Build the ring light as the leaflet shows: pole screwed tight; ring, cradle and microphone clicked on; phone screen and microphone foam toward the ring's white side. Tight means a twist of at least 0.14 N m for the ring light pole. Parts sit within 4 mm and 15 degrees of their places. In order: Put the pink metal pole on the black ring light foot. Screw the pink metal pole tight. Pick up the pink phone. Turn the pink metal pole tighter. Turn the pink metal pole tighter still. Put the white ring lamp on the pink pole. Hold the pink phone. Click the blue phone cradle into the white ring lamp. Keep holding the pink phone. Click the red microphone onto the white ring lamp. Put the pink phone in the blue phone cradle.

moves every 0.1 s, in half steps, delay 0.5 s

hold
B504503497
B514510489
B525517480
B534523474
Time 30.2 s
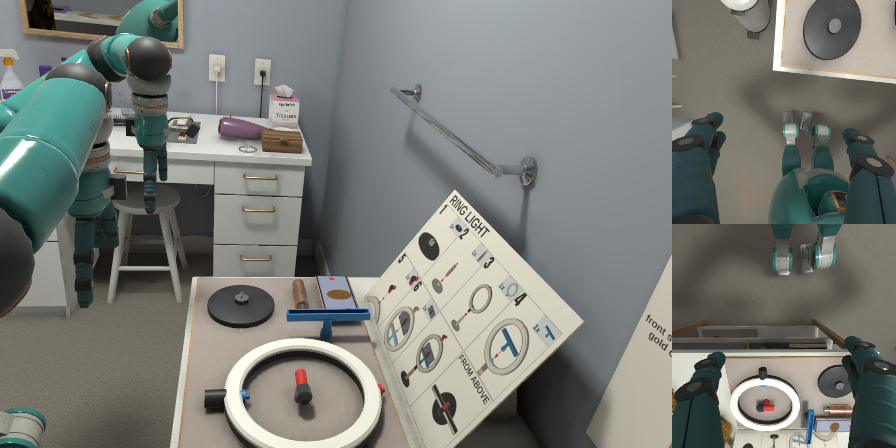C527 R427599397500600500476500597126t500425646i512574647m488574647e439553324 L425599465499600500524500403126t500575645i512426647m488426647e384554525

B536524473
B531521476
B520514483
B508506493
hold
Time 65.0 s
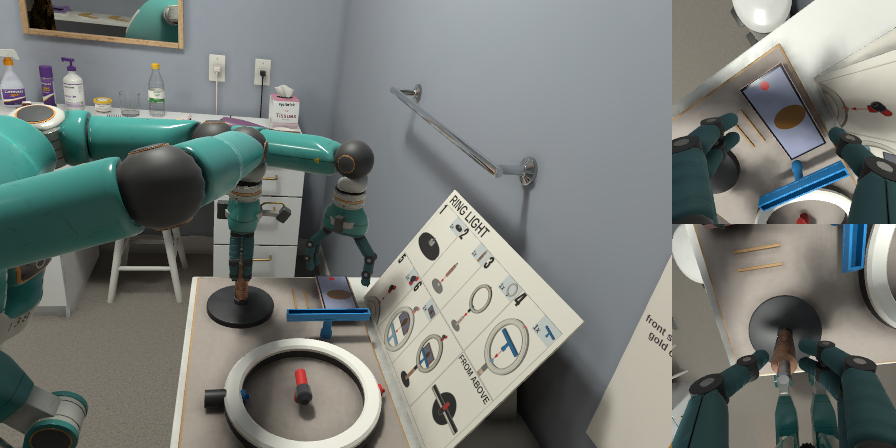C527 R469627449501600500532500405032t500475646i512524646m488524647e459559375 L517632464500600500594500467100t500559646i512442647m488442647e448583491

R499500499499390499500 L500508500500468500500
R500500500499388499500e503512500 L500506500500472500500
R501500499501390499500 L500504500500478500500
R500500500501390499500 L500502500500486500500
R500500500499390499500 L500502500500492500500
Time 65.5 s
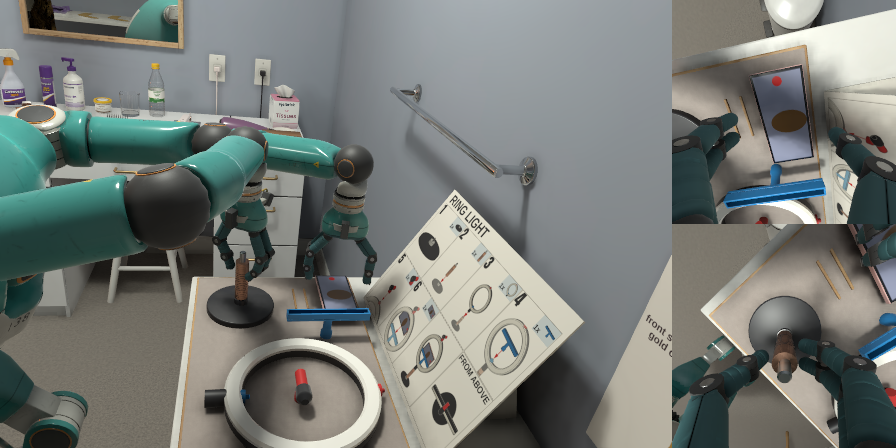C527 R469627449500600501598500479032t500475646i512524646m488524647e460564374 L517634464500600500600500501100t500559646i512442647m488442647e448584492

R501500499499398499500e501508504
R500500500500436500500
hold
hold
R500500500500500500500
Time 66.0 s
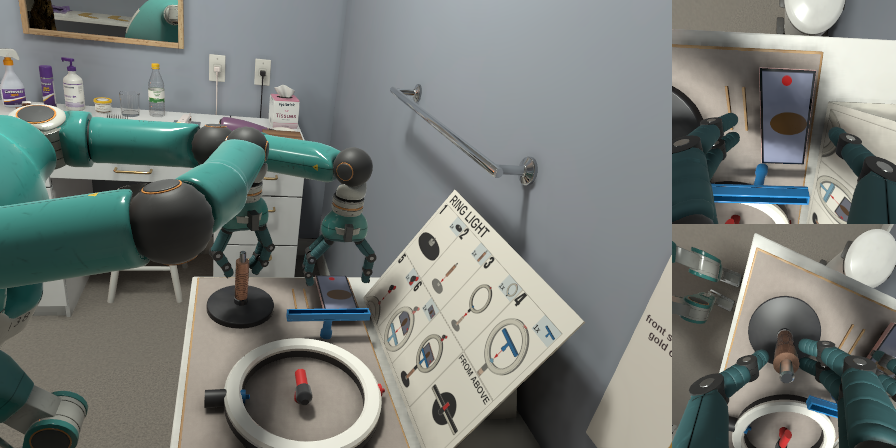C527 R469627449500600500567500574032t500475646i512524646m488524647e461568374 L517635464500600500598500519100t500559646i512442647m488442647e448585492

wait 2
R500500500500506500500t500505500i500492500m500494500
R500500500500514500500i500490500
R500500500500526500500t500505500i500495500m500494500
R500500500500540500500t500505500i500495500m500494500
R499500499500562500500t500505500i500501500
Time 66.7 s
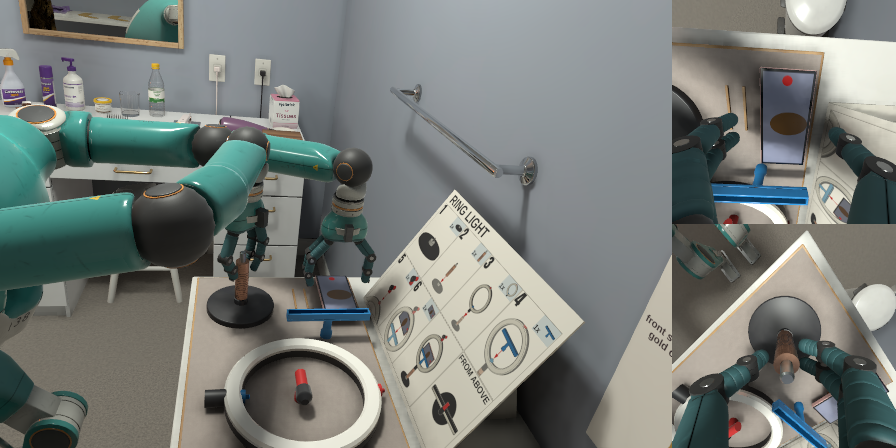C527 R469627449499600500544500590032t500475646i512524646m488524647e462568374 L517635464500600500598500519100t500559646i512442647m488442647e448585492

R500500500500582500500t500504498i500496498m500496498
R500500500500596503500t500514494i500488495m500488495e496482501
R499500501500606503500t500523488i500479491m500481491
R500498500500610500500t500528485i500476490m500478490
R500498500500612500500i500476489
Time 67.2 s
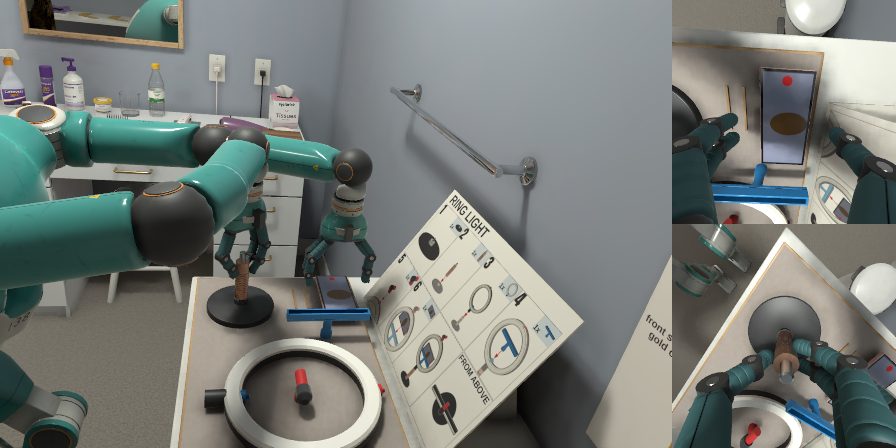C527 R469627449500600500571500571019t500482646i512517647m488517647e461568374 L517635464500600500598500519100t500559646i512442647m488442647e448585492

R500498500500610503500t500522489i500481492m500485493
R501498501500610503500i500482493m500486494e493478504
R501498501501610501500t500524487i500480491m500483492
R501498499500610500500t500524488i500480492m500484493
R501498499500610503500t500521490i500482493m500486494
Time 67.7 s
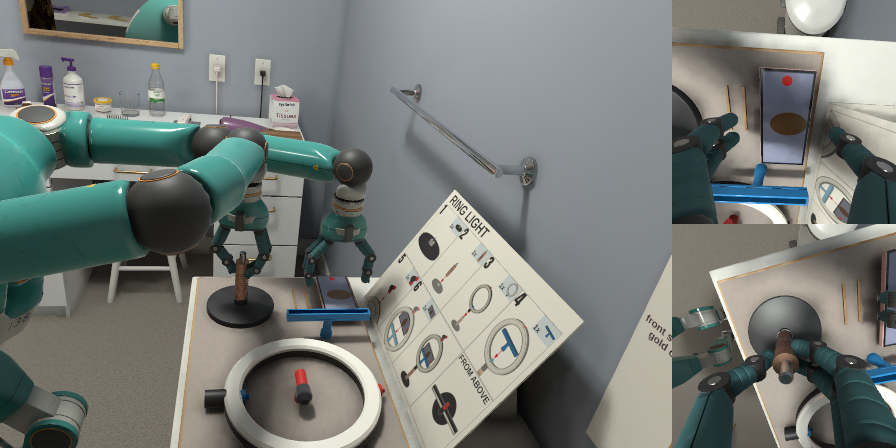C527 R469627449500600500598500481014t500484644i512515646m488514646e460564374 L517635464500600500598500519100t500559646i512442647m488442647e448585492

R501498499500612503500t500523488i500481492m500485493
R501498499500612503500t500526486i500479491m500482492e492478506
R501498499499610501500t500529484i500477489m500480491
R501498499499608501500t500530482i500475488m500479490
R500498497500610503500
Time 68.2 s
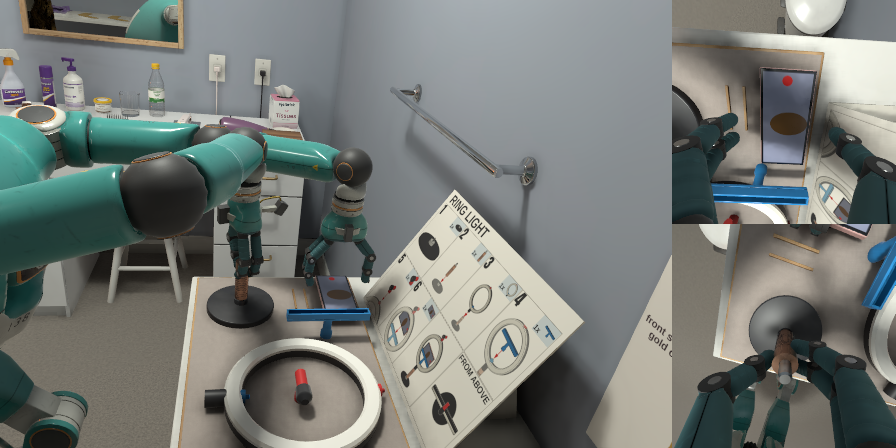C527 R469627449500600500534500406014t500483645i512515646m488514646e459559375 L517635464500600500598500519100t500559646i512442647m488442647e448585492

R500498497501610501500e489474503
R500498497500610500500
R499498496499610501500
R499498496500610503500
R499498496500610503500
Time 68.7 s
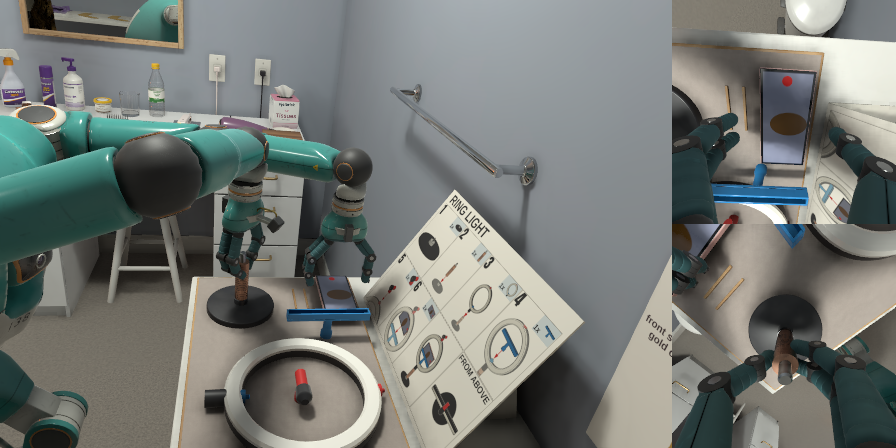C527 R470627450500600499444500417014t500484644i512515646m488513645e457555377 L517635464500600500598500519100t500559646i512442647m488442647e448585492

R497498497500610503500e483472509
R497498497500610503500
R496498499499610501500
R496498499499610501500
R494498500501600501500
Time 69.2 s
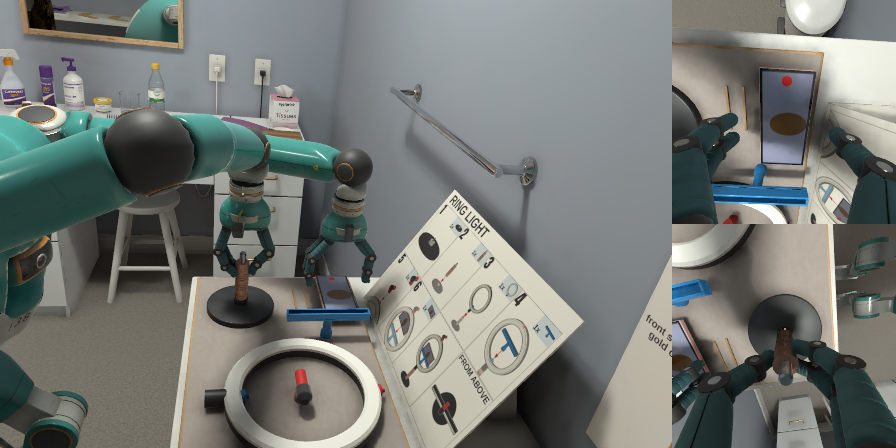C527 R470627449500600499400500506014t500484644i512515646m488513645e454549379 L517635464500600500598500519100t500559646i512442647m488442647e448585492

R494498500501564501500
hold
hold
hold
R496498501500494500500t500516493i500486495m500489496 L501518501t500489500i500508500m500509500
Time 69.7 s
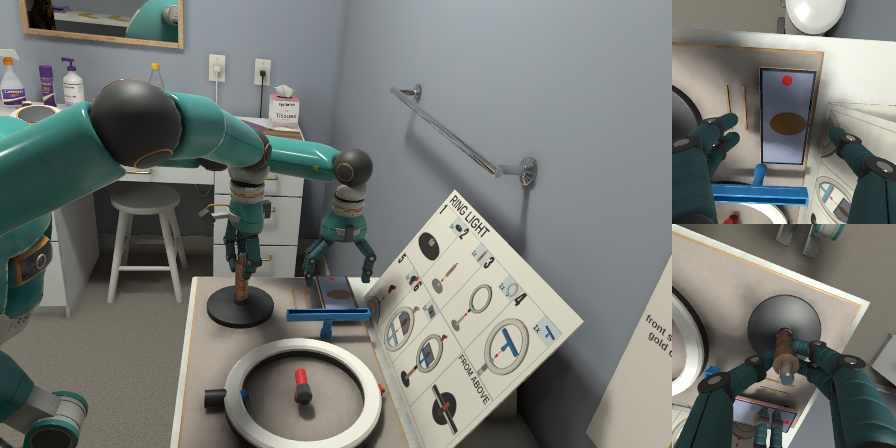C527 R470627449500600500461500592013t500484644i512515646m488513646e449541382 L517635464500600500598500519100t500559646i512442647m488442647e448585492

R496498501500488500500t500500499i500499500m500499500 L501536501501502501500t500486500i500512500m500512500
R496498501500474500500t500499500i500501500m500501500 L501540501i500512500m500512500
R496498501500458500500t500498500i500503500m500503500 L503534500i500512500m500512500
R497498500499436499500t500498500i500504500m500504500 L501522501i500510500m500505500
R497500500499416499500t500495500i500506500m500507500 L500512500t500498500i500505500m500505500
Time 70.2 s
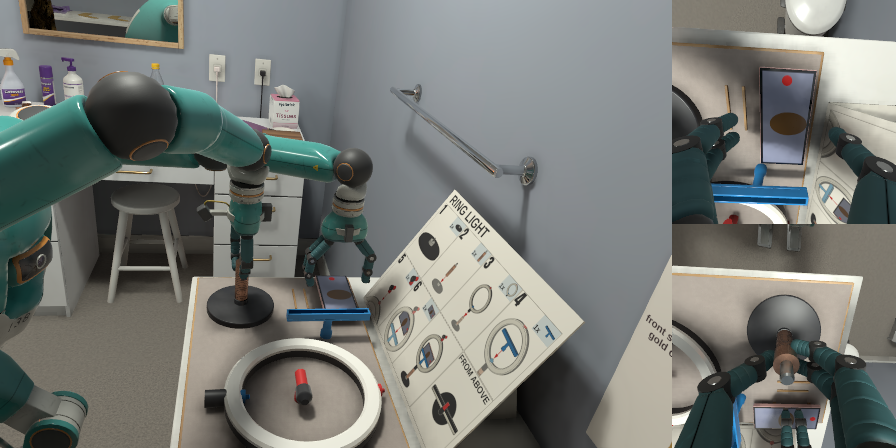C527 R470627449500600500470500595014t500484644i512515646m488514646e449541382 L517637464500600500598500519097t500557646i512443647m488443647e448585492

R500500500501402499500t500494500m500508500e513516490 Lt500495500i500501500m500505500
R501500501501394499500t500493501i500504500m500506500 Lt500501500i500503500m500503500
R500502500500390497500t500498501 Lt500483498i500517498m500516498
R500502500499390499500 L500502500t500467492i500530493m500528494
R500500500499390499500i500501500 Lt500458486i500534490m500534491
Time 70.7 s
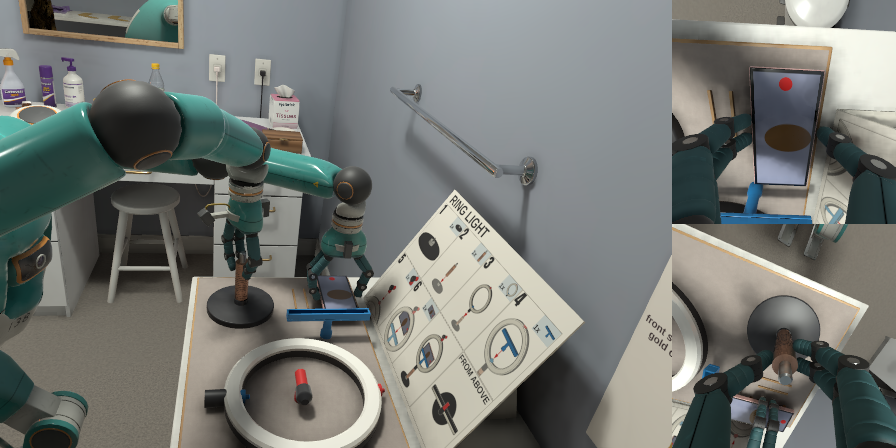C527 R470627449500600499430500571023t500479645i512519646m488518646e451544381 L517644464500600501598500518070t500545646i512459647m488457647e448589491

R500500500500392497500 L500500500t500461489i500530492m500529493
R500500500501390499500 Lt500464490i500530493m500529493
R499500501501390499500 Lt500469493i500526495m500526495
R499500501500392497500e507516496 L500496500t500473494i500524495m500523496
R500500500500390497500 L500490500t500475495i500522496m500521496
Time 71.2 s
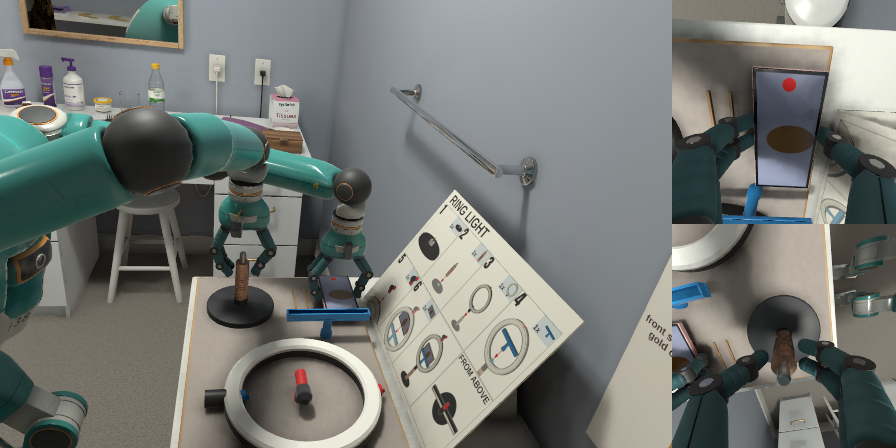C527 R470627449500600499403500477032t500475646i512523646m488524646e455550378 L517645464500600501598500518063t500543645i512462646m488462646e448589491

R500500500499388499500 L499478501t500477496i500520497m500520497
R499500499499390499500 L499468504t500478496m500519497
R497500500501392499500e506514494 L496458513
R500502500501390499500 L492452523
R500500500500390497500 L489456534
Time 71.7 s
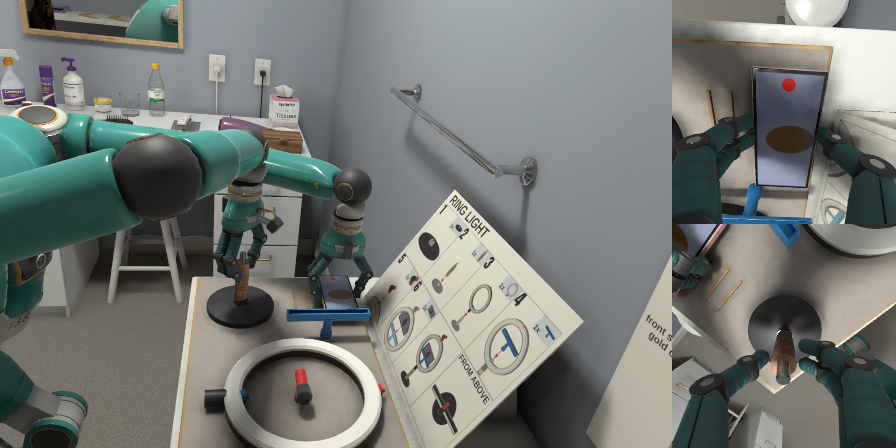C527 R470627449501600500470500404032t500475646i512524646m488524646e458556376 L517644464500600501598500518064t500543645i512462646m488462646e448589491

R500500500500390497500 L488464541
R499500499500390500500 L488474538
R499500499499390499500e503510497 L488484533
R500500500500392497500 L491492524
R500500500501390499500 L495494517
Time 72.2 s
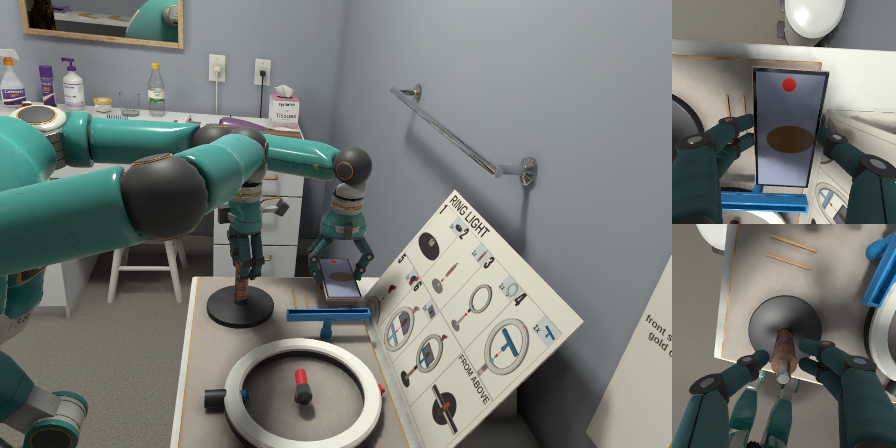C527 R469627449501600500567500426032t500475646i512524646m488524646e460561375 L516633469500600501598500519064t500543645i512462647m488462646e447584496

R500502497500390500500
R501500499500390497500
R500500500500388497500e501508499 L500498500
R500500500499396499500
R500498500500436500500
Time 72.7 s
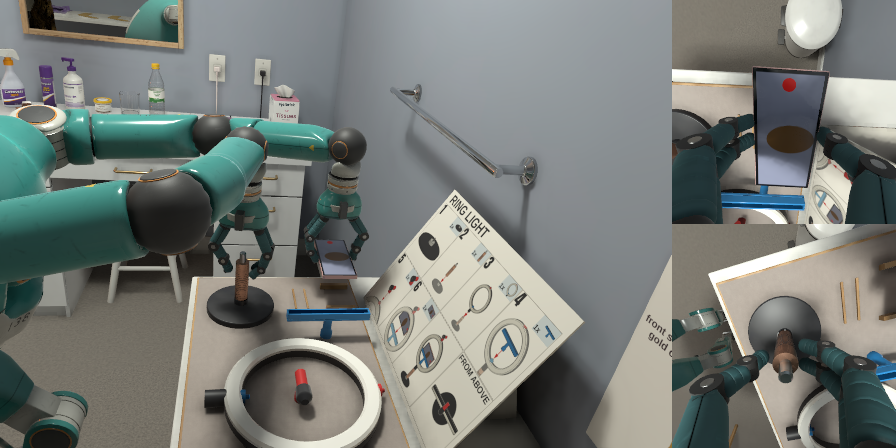C527 R469627449500600501598500520032t500475646i512524646m488524646e461566374 L513629477500600501598500519064t500543645i512462647m488462647e445582504

hold
L500500500
R500502500500500500500
hold
Rt500504500i500496500m500497500
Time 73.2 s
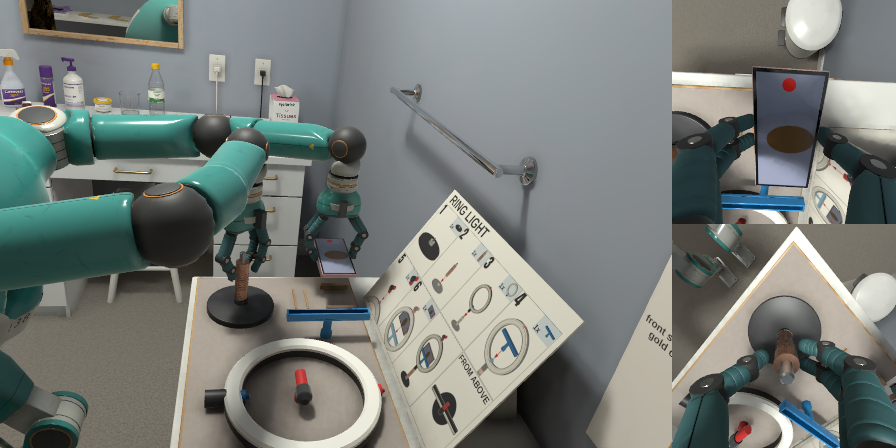C527 R469627449499600500545500589032t500475646i512524646m488524646e462569374 L513629478500600501598500519064t500543645i512462647m488462646e445582504

R500500500500506500500t500505500i500490500m500490500
R500500500500514500500t500505500i500496500
R499498499500526500500t500505500i500495500m500496500
R499498499500540500500t500505500i500496500m500497500
R500500500499560501500t500504499i500497499m500497499
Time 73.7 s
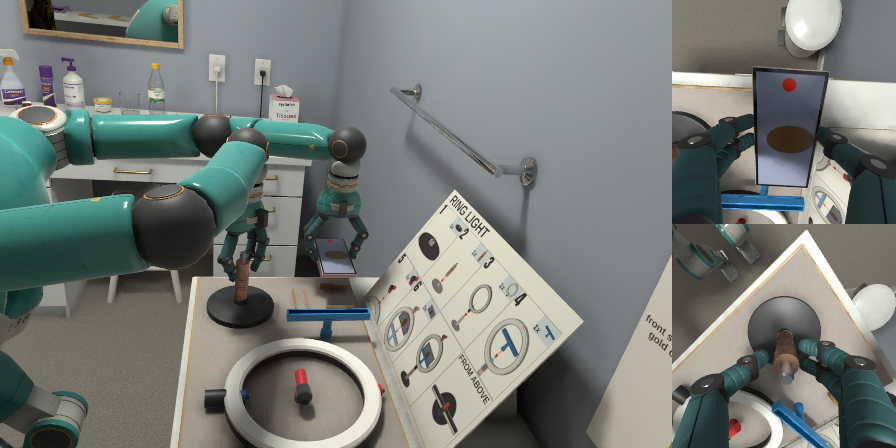C527 R469627449499600500544500590031t500475646i512523646m488524646e462569374 L513629478500600501598500519064t500543645i512462647m488462646e445582504

R500500500499582501500t500514493i500488495m500487495
R500500500500598500500t500525487i500480491m500479491e496482499
R500500500501606501500t500527485i500478490m500478490
R500498500501608501500t500525488i500480492m500480492
R500498500500610503500t500523488i500481492m500482492
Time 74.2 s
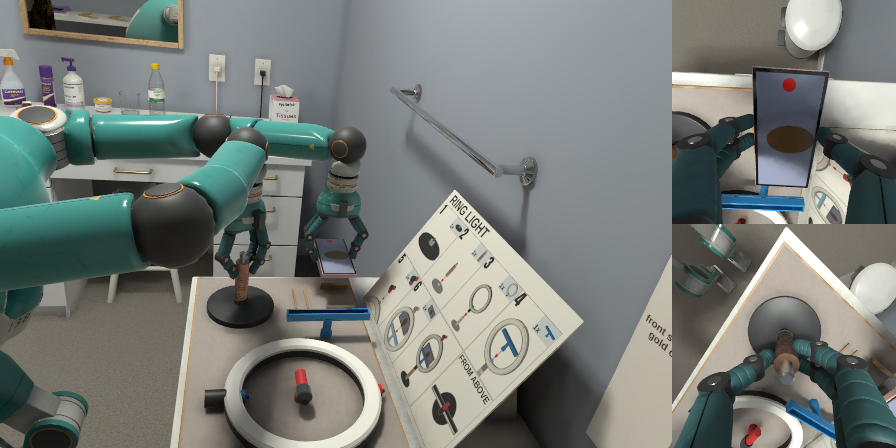C527 R469627449499600500571500571018t500482646i512517647m488517647e461568374 L513629478500600501598500519064t500543645i512462647m488462646e445582505

R500498500500610503500t500523489i500482493m500482493e494480500
R500498500499612501500t500526486i500479491m500480491
R500498500499610501500t500529484i500477490m500478490
R501498499500610503500t500531481i500475488m500476488
R501498499501610501500t500531482m500476489
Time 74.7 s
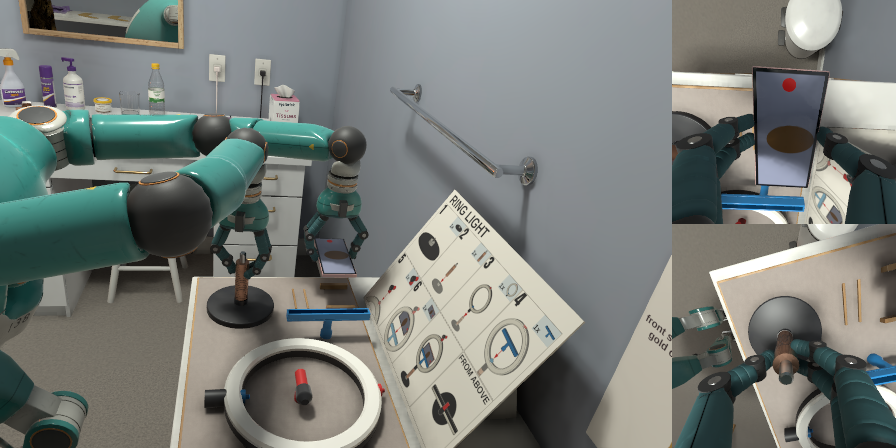C527 R469627449500600501598500481014t500484644i512515646m488514646e461564374 L513629478500600501598500519064t500543645i512462647m488462646e445582504

R501498499501610501500i500476489m500477489e493478504
R501498499500608503500
R501498499500610503500t500530483i500477489m500478490
R500498497499610501500
R500498497499610501500e489474506
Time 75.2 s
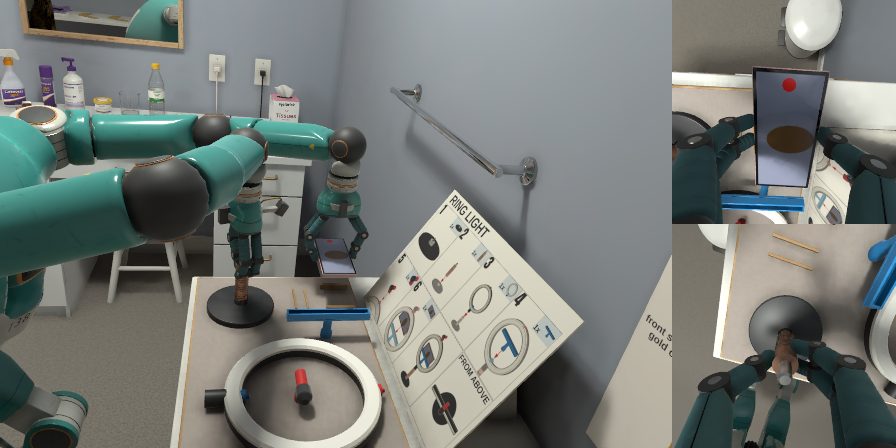C527 R469627449501600500533500406014t500484644i512515646m488514646e459560375 L513629478500600501598500519064t500543645i512462647m488462646e445582504

R500498497501610501500t500529484i500478490
R500498497501610501500
R500498497500610503500
R497498497499610501500e486474509
R497498497499610501500
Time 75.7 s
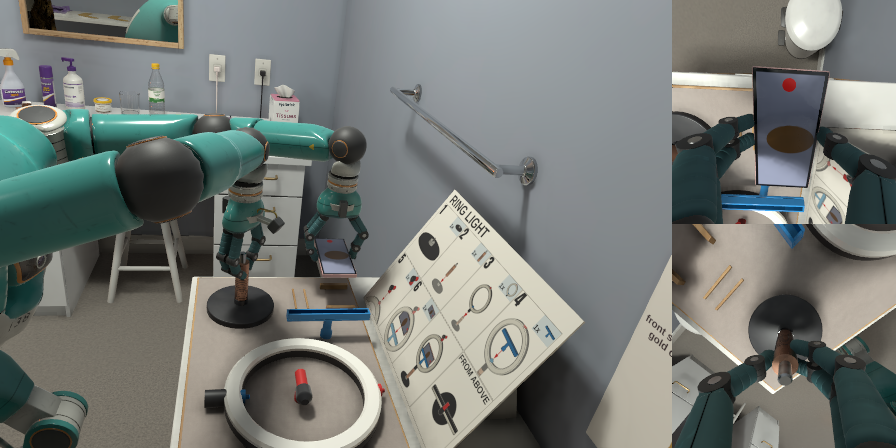C527 R470627449500600499444500417014t500483645i512514646m488514646e458556376 L513629478500600501598500519064t500543645i512462647m488462646e445582504

R497498497500610503500
R497498497501610501500t500528484m500479490e483472509
R496498499501610501500
R496498499500610503500
R494498500500602503500
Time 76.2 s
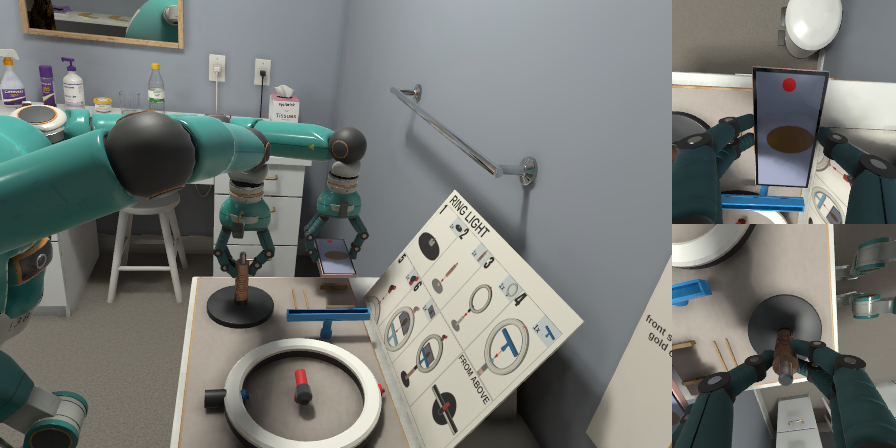C527 R470627449500600499401500516014t500484644i512515646m488514646e454548379 L513629478500600501598500519064t500543645i512462647m488462647e445582504

R496498501499564501500
hold
hold
hold
R496498501500494500500t500515494i500488496m500489496 L499498499500510500500
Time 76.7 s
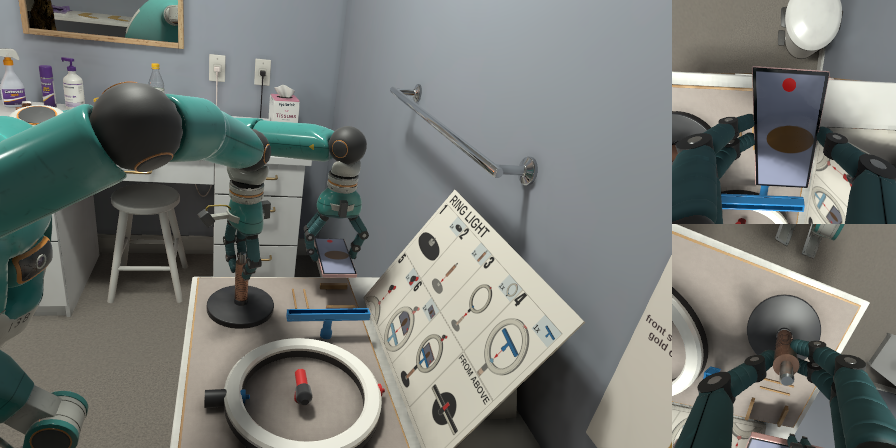C527 R470627449500600500462500592014t500484644i512515646m488514646e450542382 L513629478500600501598500519064t500543645i512462647m488462646e445582504

R496498501500488500500t500501500i500499500m500499500 L499498499500520500500
R497498500500474500500t500499500i500501500m500501500 L500498500499532499500
R497498500500460500500t500498500i500503500m500503500 L500498500499544499500
R497500500501436499500t500497499i500503499m500504499 L499500501500556500500
R499500501501416499500t500495500i500506500m500507500 L499500499500566500500
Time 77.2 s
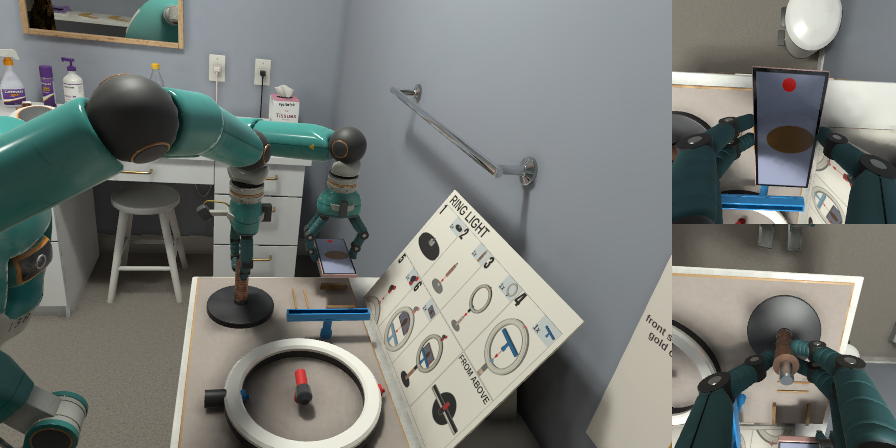C527 R470627449500600500470500595014t500484644i512515646m488514646e449541382 L513629478500600501599500516064t500543645i512462647m488462647e445582504

R500500500499402499500t500494500i500506500m500507500e513518493 L500498500500576500500
R500500500499394499500 L500498500500586500500
R501500501500390497500t500498500 L500498500500590500500
R501502501501392499500 L500500500501592499500
R500500500501390499500 L500498500500592497500
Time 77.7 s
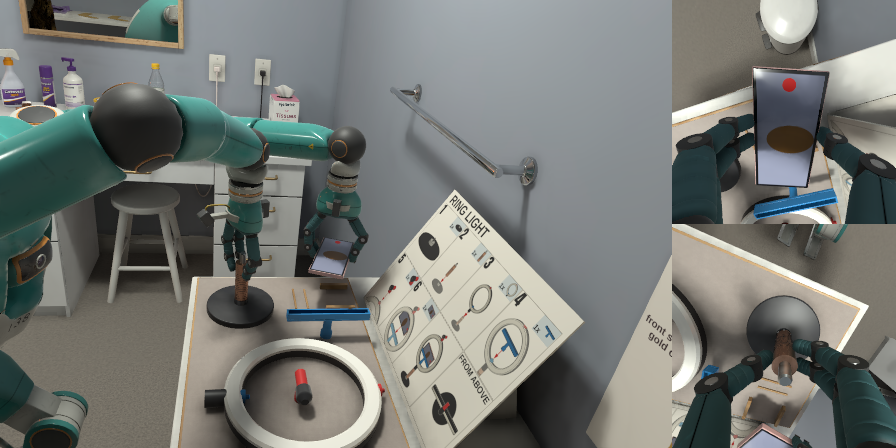C527 R470627449500600500429500571023t500479645i512519646m488518646e452545380 L513629478500600500596500471064t500543645i512462647m488462646e445582505

R500500500500390497500 L500498500499592499500
R499500501500390497500e507516496 L500500500500592500500
R499500501499392499500 L500500500500592500500
R500500500500390497500 L500498500500592500500
R499500499501390499500 L500496500501592499500
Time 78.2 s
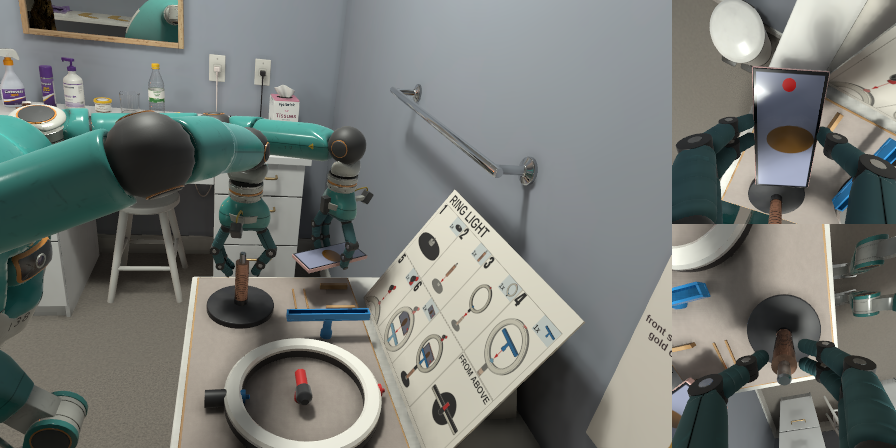C527 R470627449500600500403500477032t500475645i512523646m488524646e456551377 L513629477500600500541500409064t500543645i512462647m488462647e444582505

R499500499500390500500 L499498499501592499500
R500500500500390497500e506514497 L500498500500590500500
R500500500500390497500 L501498501500582500500
R499500499500390497500 L500500500499572499500
R499500499501392499500 L499500499500560500500
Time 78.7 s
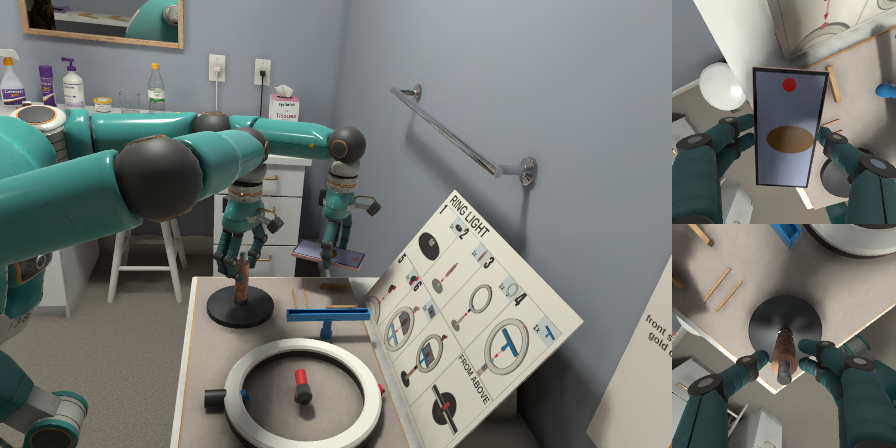C527 R470627449500600500471500404032t500475645i512523646m488524646e458557376 L513629478500600500457500410064t500543645i512462647m488462647e444581505

R499500499500390500500 L499498501500550500500
R500500500500388497500e504514499 L500498500500538500500
R500502500500390497500 L500500500500526500500
R500500500500390497500
R500500497499390499500 L500498500500504500500
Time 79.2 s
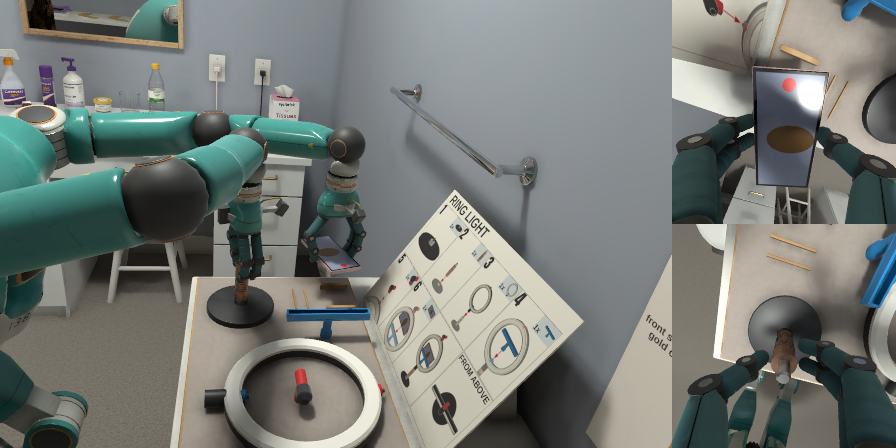C527 R469627449500600501567500426032t500475645i512523646m488524646e460562374 L513629477500600500408500461064t500543645i512462647m488462647e444581505

R499500499500390500500e503510503
R500500500501390499500
R500500500500390497500
R501502499499398499500
R500500500500438500500
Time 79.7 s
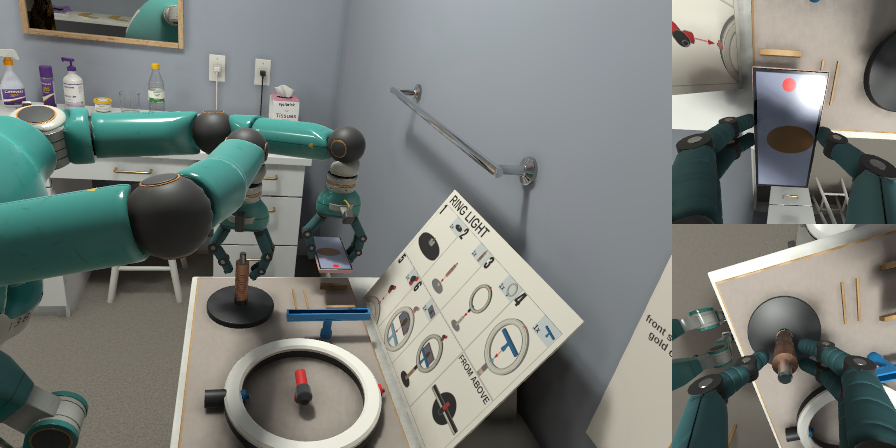C527 R469627449500600500598500521032t500475645i512523646m488524646e461566374 L513629477500600500402500481064t500543645i512462647m488462647e444581505

R500500500500478500500
hold
hold
R500500500500506500500t500503500i500497500m500496500
R500500500500512500500t500510500i500491500m500490500
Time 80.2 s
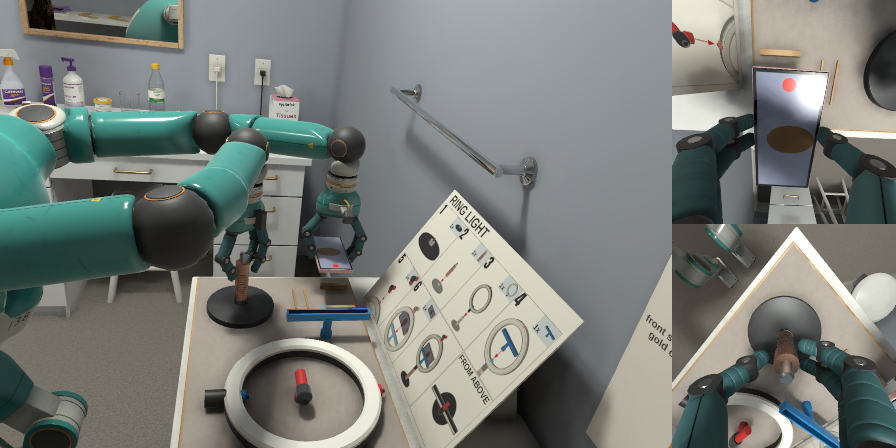C527 R469627449499600500546500589032t500475645i512523646m488524646e462569374 L513629478500600500402500481064t500543645i512462647m488462647e444581505

R500500500500526500500t500509498i500493499m500493499
R500500500500540500500t500501500i500499500m500498500
R500500500500562500500t500500501i500500501m500498500e497488497
R500498500501582501500t500515494i500488496m500487496
R497498500500594503500t500531485i500476490m500476490
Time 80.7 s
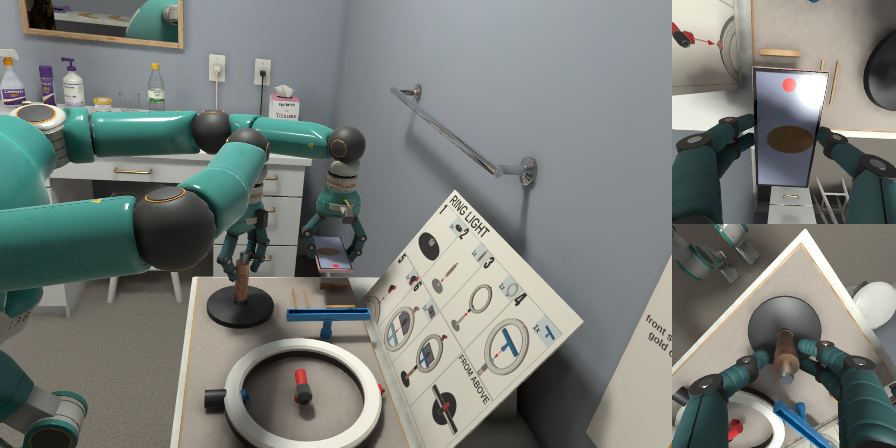C527 R469627449499600500548500588027t500478645i512521646m488521646e462569374 L513629477500600500402500481064t500543645i512462647m488462647e444581505

R499498501500598503500t500537476i500470484m500471484
R499498501500602500500t500534478i500472485m500472485e496482504
R501498501500602500500i500471486m500472486
R501498501500602503500
R501498501500602503500e494482503
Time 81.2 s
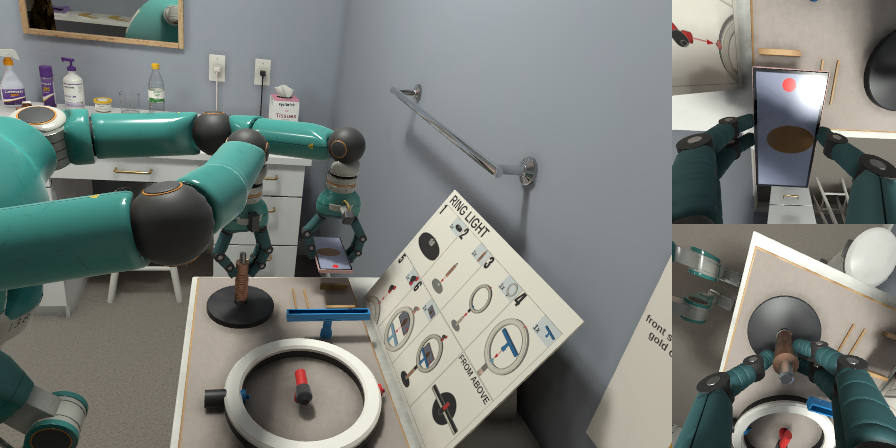C527 R469627449500600500591500542015t500484644i512516646m488515646e461567374 L513629477500600500402500481064t500543645i512462647m488462647e444581505

R501498501500600500500t500533479i500472486m500473486
R503498500500600500500
R503498500500602503500t500533480m500474487
R503498500500602503500
R501498499501602501500e493478502
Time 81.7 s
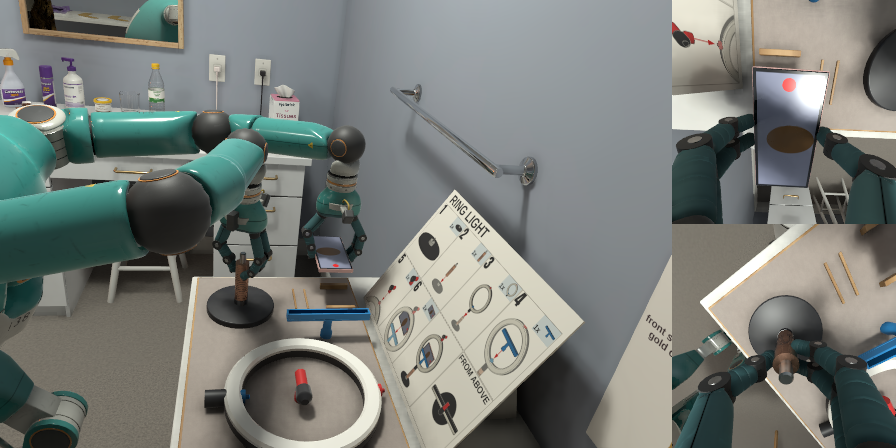C527 R469628449500600500587500450013t500484644i512515646m488513645e460563374 L513629477500600500402500481064t500543645i512462647m488462647e444581505

R503498497501602501500
R503498497500602503500t500532480i500473487m500475487
R503498497500602503500
R501498496499602501500
R500498497499598501500e490478504
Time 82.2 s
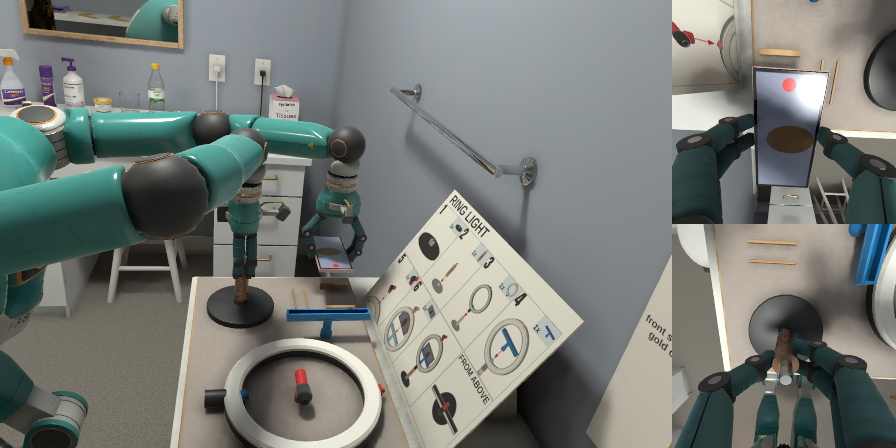C527 R469628450501600500510500400013t500484644i512515646m488514645e459559376 L513629478500600500402500481064t500543645i512462647m488462647e444581505

R500498497501584501500
R499498496501566501500t500532481m500475488
R499498496500556500500
R497498497499554501500
R497498497499556501500
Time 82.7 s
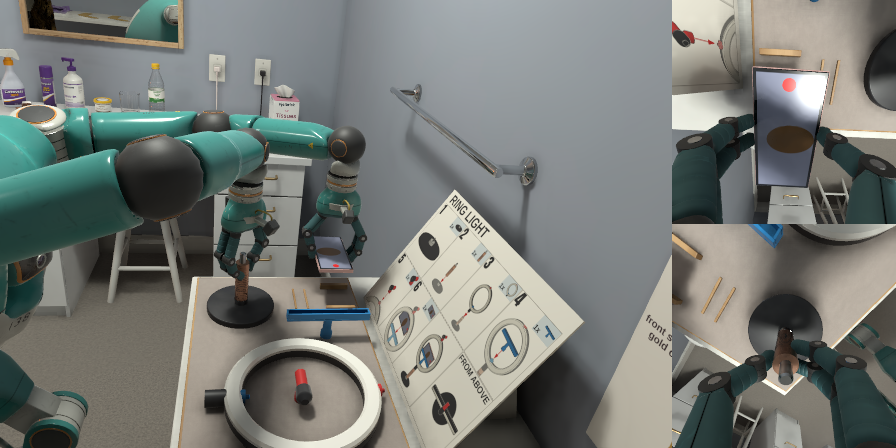C527 R470628450500600499425500434013t500484644i512515646m488513645e457554377 L513629478500600500402500481064t500543645i512462647m488462647e444581505

R497498497501554501500e492482503
R496498496501554501500
R496498496499554501500
R496498499499556501500i500474488
R496498499500556500500
